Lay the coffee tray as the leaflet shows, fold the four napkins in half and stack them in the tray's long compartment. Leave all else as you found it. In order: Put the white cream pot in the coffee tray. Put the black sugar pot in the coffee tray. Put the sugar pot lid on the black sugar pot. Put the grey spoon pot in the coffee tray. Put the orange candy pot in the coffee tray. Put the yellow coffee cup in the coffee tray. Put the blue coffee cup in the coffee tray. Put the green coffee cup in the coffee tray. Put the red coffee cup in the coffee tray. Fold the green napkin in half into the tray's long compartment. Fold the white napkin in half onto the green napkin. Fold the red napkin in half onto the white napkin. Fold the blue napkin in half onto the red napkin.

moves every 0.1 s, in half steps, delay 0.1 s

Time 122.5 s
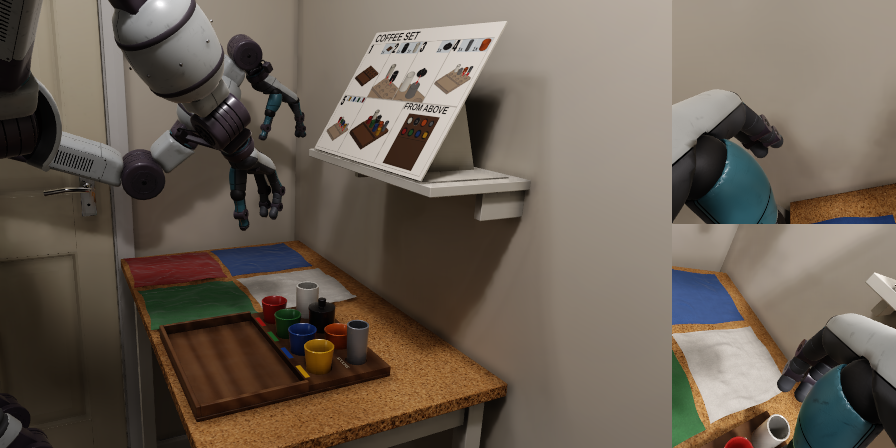C515 R460570542505599509547490588063t521516653i530599655m506600655e401439448 L463539663501600501429501429119t521513652i530370654m506370654e367568638

R500452500e502456493 L500454500e493446488
R500456500e504458492 L500456500e491446486
R500456500e505458493 L500456500e490446485
R499460498e506460492 L500462500e486448483
R500460500e509460492 L500464500e485446482
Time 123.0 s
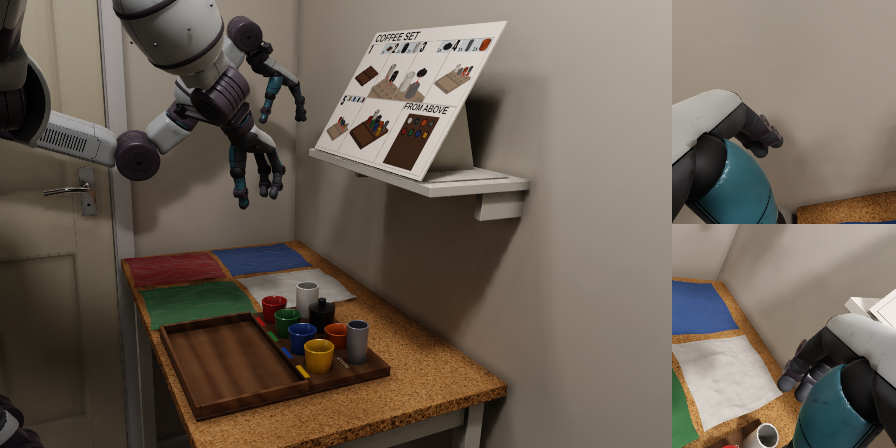C515 R460559542505600509547490588063t521516653i530599655m506600655e402428446 L463528663501600501429501429119t521513652i530370654m506370654e364555635

R500470500e516468492 L500474500e482450478
R500484500498500501500e519478495 L501488502498500501500e484464477
R500498500e516490500 L503506503e490484482
R500506500498500501500 L503516503498500501500
hold
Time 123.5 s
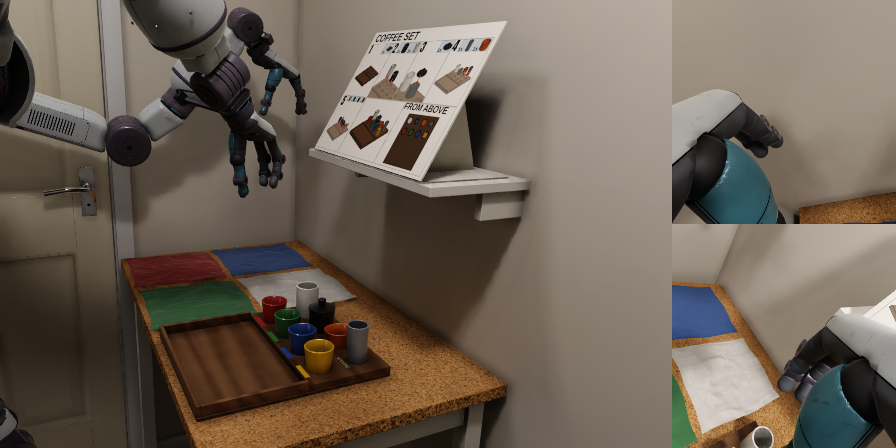C515 R460556541504600508547491588063t521516653i530599655m506600655e406424445 L463526663500600500429500430119t521513652i530370654m506370654e361547631

R501494502 L500492500500500500500
hold
hold
hold
L501498502
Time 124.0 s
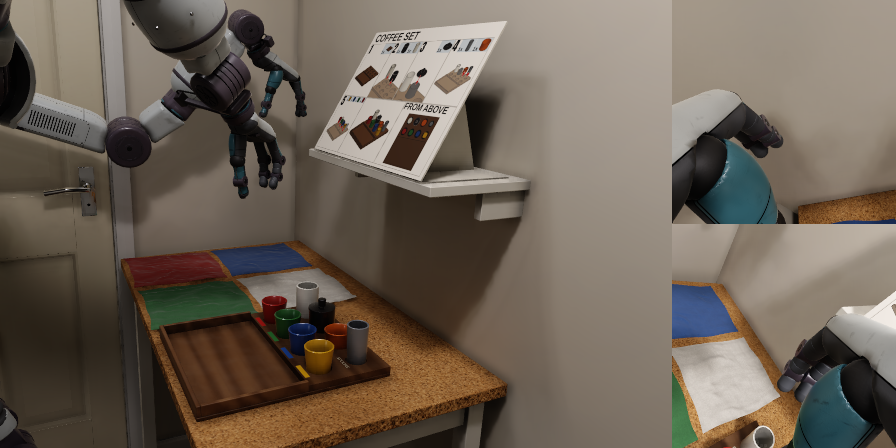C515 R460556541504600508547491588063t521516653i530599655m506600655e406424446 L463526663499600500429499429119t521513652i530370654m506370654e361548631

L501498507 B499499499
L497498513 B497498498
L494496515500498500500 B496497497
L493496516 B495496497
L493494519 B494495496
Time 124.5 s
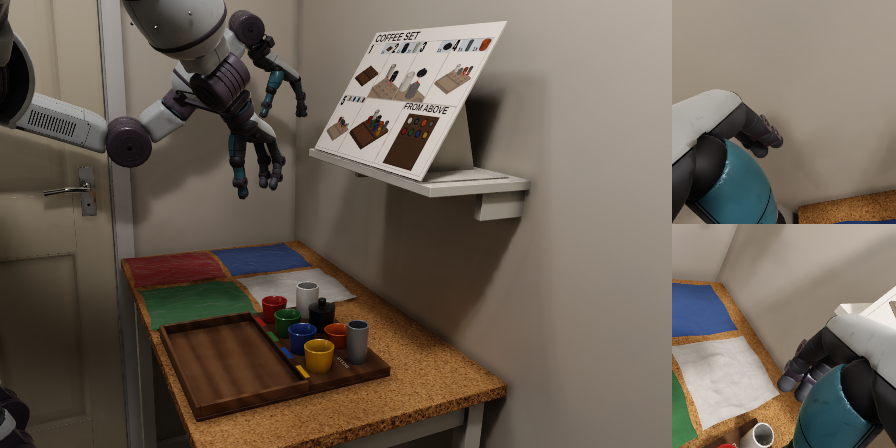C515 R460555539504600508547491588063t521516653i530599655m506600655e405424443 L463526663499600500429499429119t521513652i530370654m506370654e361547630

L492498528500498500500 B493495495
L492500533 B493494495
L490500538502496499500 B492493494
L489498539 B491492494
L489498539500498500500 B490492493
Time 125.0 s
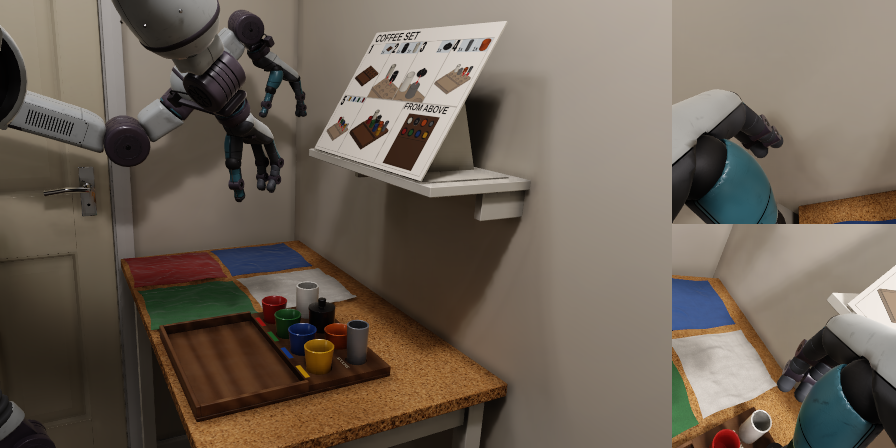C515 R459556532504600508549491587063t521516653i530599655m506600655e403424438 L463527664500600500429500429119t521513652i530370654m506370654e361547628

L489496542500498500500 B489492492
L487496546500496500500 B489491492
L486498550 B488490491
L486498553500496500500 B488490491
L486500553500496500500 B487490491
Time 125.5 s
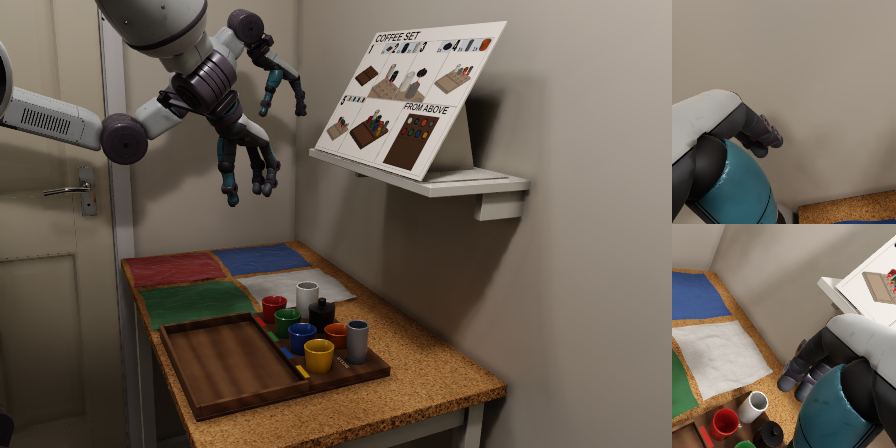C515 R458555520505600508551491586063t521516653i530599655m506600655e400424428 L463526663499600500429499430119t521513652i530370654m506370654e360545624

L485498555501496499500 B486489491
L483498557501496499500 B486489490
L482500559501496499500 B486489490
L483496558500496500500 B486489490
L484500561500496500500 B485488490
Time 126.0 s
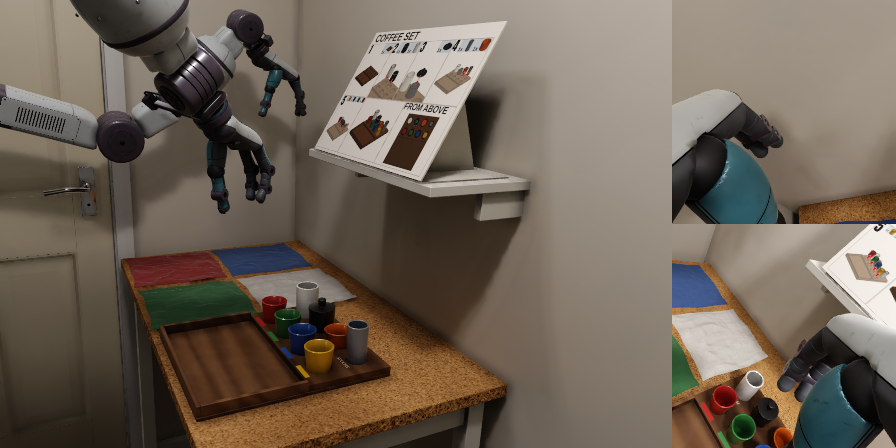C515 R457555506505600508554491584063t521516653i530599655m506600655e395424416 L463526663500600500429500429119t521513652i530370654m506370654e359543620

L484498561500496500500 B485488489
L483500559501496499500 B485488490
L484498557501496499500 B486489490
L484500560501494499500 B486489490
L485498560 B486489490
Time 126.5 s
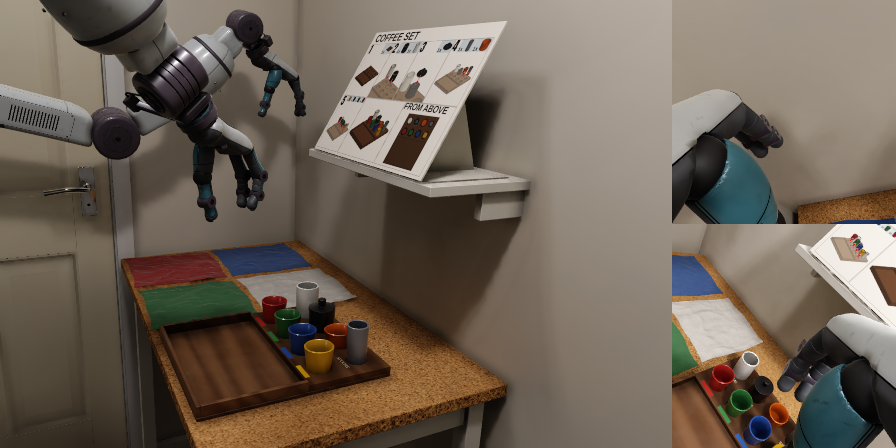C515 R454555489505600507557491582063t521516653i530599655m506600655e389424401 L462526663500600500429500429119t521513652i530370654m506370654e358540614

L485500557500496500500 B486489490
L485500554 B487489491
L487500550501496501500 B488490491
L487500550 B488490491
L489500549500496500500 B488491491
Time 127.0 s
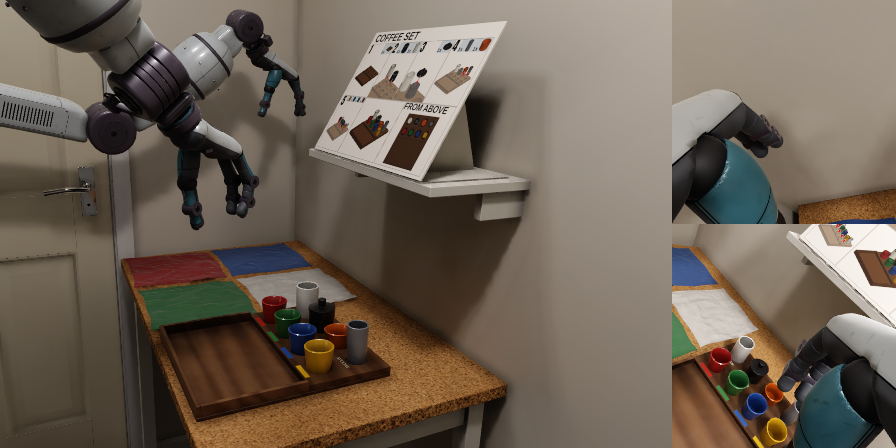C515 R452555476505600507560491580063t521516653i530599655m506600655e383424390 L463526662499600500429499430119t521513652i530370654m506370654e358536609

L488500548 B489491492
L489498541501496498500 B490492493
L489498538 B491493494
L491502535 B491493494
L490502533500498500500 B492494495
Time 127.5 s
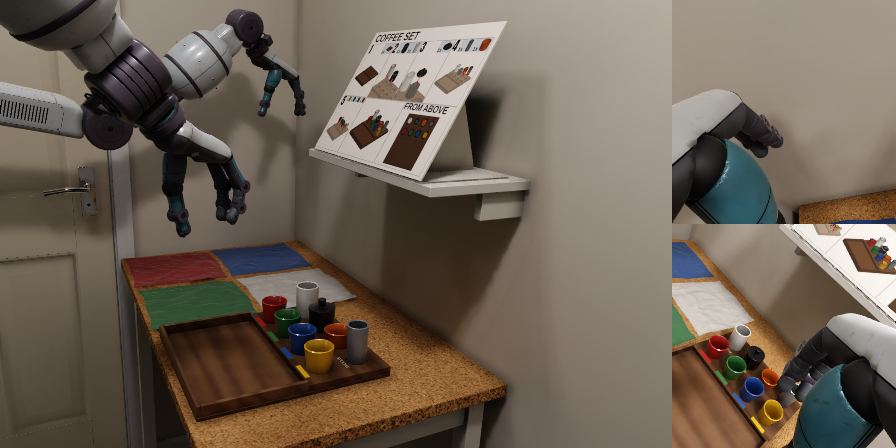C515 R449555466505600507562491578063t521516653i530599655m506600655e379424381 L462526663499600500429500430119t521513652i530370654m506370654e357533605

L493500528 B493495495
L494498523 B495496496
L496500520500498500500 B496496496
L496502517 B496496497
L498500512
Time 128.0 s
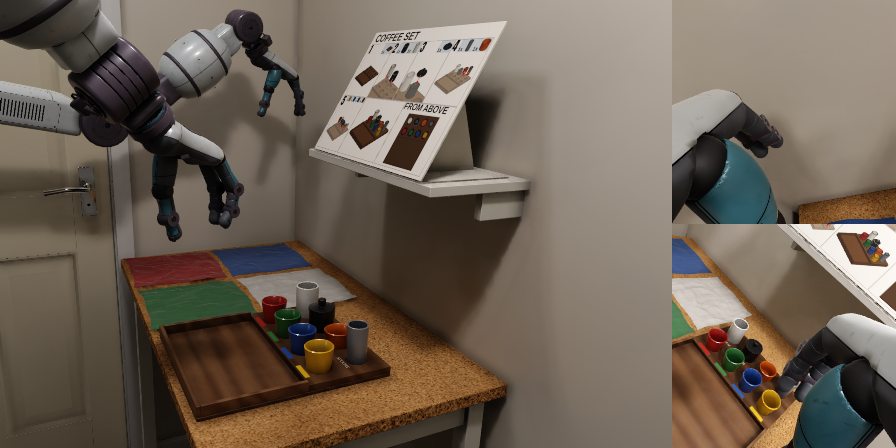C515 R448555461506600507563491577063t521516653i530599655m506600655e377424377 L462526662499600500429499430119t521513652i530370654m506370654e356531603

L498500506 B498499499
L499498504
hold
hold
hold
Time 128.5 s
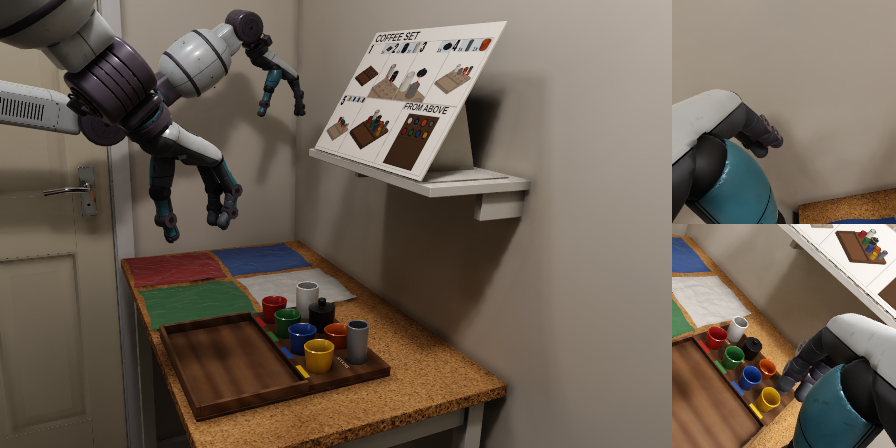C515 R448555459506600507563491577063t521516653i530599655m506600655e376424376 L462526663499600500429500430119t521513652i530370654m506370654e356531603

hold
hold
hold
hold
hold
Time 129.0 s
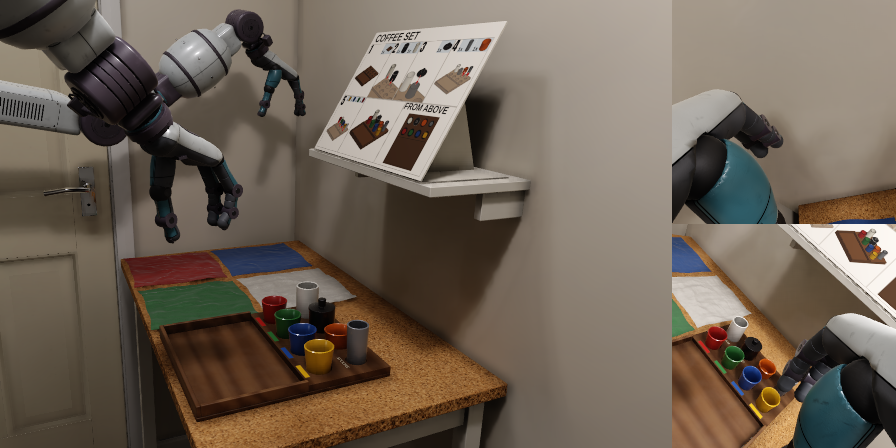C515 R448555459506600507563491577063t521516653i530599655m506600655e376424376 L462526662499600500429500430119t521513652i530370654m506370654e356531603

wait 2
R501502498
R503504500
R504506498501502498500
R507508498
R508510496503504497500
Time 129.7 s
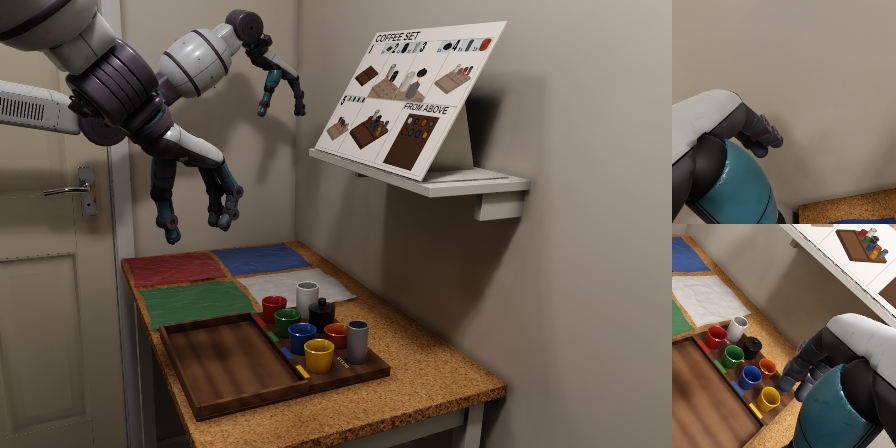C515 R448556459506600507563490577063t521516653i530599655m506600655e377426374 L462526663499600500429500430119t521513652i530370654m506370654e356531603

R508512496
R508514496503504497500
R510516498503506497500
R511518499503506497500
R514520499501506496500
